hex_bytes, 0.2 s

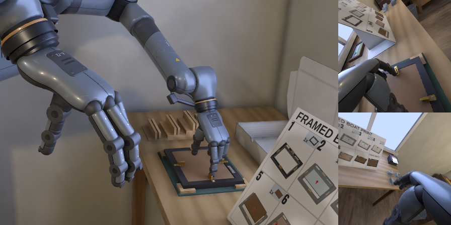R -89 246 490, 0 100 0, 93 0 -36, 96, tips 17 -13 122, 29 106 123, 6 107 125, -18 107 121. L 125 542 1074, -9 99 15, -53 -17 83, 57, tips 17 4 124, 28 -94 125, 6 -44 75, -13 -40 66. Base. Camera 587, 2 35 94, 100 -5 0

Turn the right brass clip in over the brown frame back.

8008008008008008000008008008008008008008008008008008008007C27F07A98008008006E9800800800800800800800800800800800800800800800
